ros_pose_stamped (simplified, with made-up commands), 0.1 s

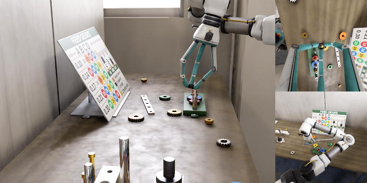R 384 -370 1016, 26 -12 -96, 24 -95 18, 22, tips 0 -16 199, 15 10 199, -15 9 199. Base. Camera 1200 429 1324, -57 -77 -28, -80 60 -1
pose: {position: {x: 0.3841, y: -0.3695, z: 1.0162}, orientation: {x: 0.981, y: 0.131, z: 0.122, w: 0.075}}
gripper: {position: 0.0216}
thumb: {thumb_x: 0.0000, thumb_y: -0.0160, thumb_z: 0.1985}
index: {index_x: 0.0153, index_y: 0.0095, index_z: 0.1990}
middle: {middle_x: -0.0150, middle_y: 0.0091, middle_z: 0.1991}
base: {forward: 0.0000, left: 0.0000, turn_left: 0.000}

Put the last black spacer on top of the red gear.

pose: {position: {x: 0.3281, y: -0.4109, z: 1.0040}, orientation: {x: 0.940, y: 0.336, z: 0.037, w: 0.050}}
gripper: {position: 0.0066}
thumb: {thumb_x: 0.0000, thumb_y: -0.0065, thumb_z: 0.1955}
index: {index_x: 0.0023, index_y: 0.0018, index_z: 0.1944}
middle: {middle_x: -0.0017, middle_y: 0.0014, middle_z: 0.1945}
base: {forward: 0.0002, left: -0.0002, turn_left: 0.000}
